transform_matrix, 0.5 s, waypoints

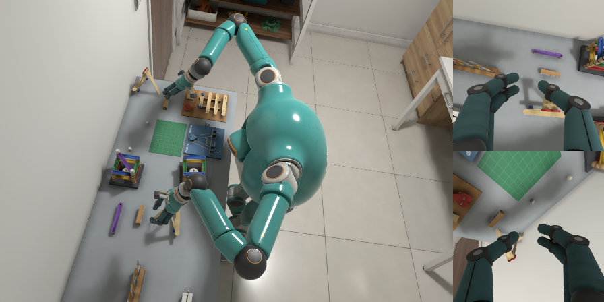R 446 -282 208, 54 -8 -84, 63 70 34, 30, tips 0 -24 145, 12 23 146, -12 22 146. L 452 302 210, 55 8 -83, 7 -100 -5, 30, tips 0 24 145, 12 -23 146, -12 -23 147. Base. Camera 370 858 1421, -12 -57 -81, -99 1 14
right matrix: -0.563 0.626 0.540 0.446 0.706 0.704 -0.081 -0.282 -0.430 0.335 -0.838 0.208; gripper: 0.030; thumb: 0.000 -0.024 0.145; index: 0.012 0.023 0.146; middle: -0.012 0.022 0.146
left matrix: 0.832 0.075 0.550 0.452 0.036 -0.996 0.081 0.302 0.554 -0.047 -0.831 0.210; gripper: 0.030; thumb: 0.000 0.024 0.145; index: 0.012 -0.023 0.146; middle: -0.012 -0.023 0.147
base: 0.000 0.000 0.000

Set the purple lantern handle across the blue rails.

right matrix: -0.548 0.637 0.542 0.454 0.719 0.690 -0.084 -0.305 -0.428 0.344 -0.836 0.210; index: 0.012 0.024 0.146; middle: -0.012 0.023 0.146
left matrix: 0.832 0.075 0.550 0.452 0.036 -0.996 0.082 0.302 0.554 -0.048 -0.831 0.210; thumb: 0.000 0.023 0.146; middle: -0.012 -0.024 0.146
